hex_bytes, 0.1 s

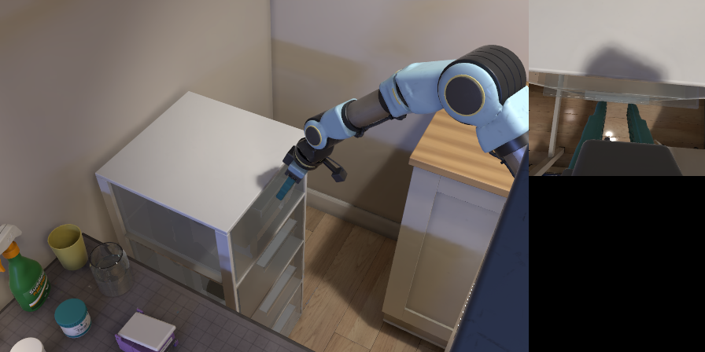R 19 938 908, -35 92 19, 51 1 86, 25. Camera 1796, -2 70 71, 100 3 0

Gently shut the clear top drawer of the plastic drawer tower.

7D08017AF7FA7F6800310
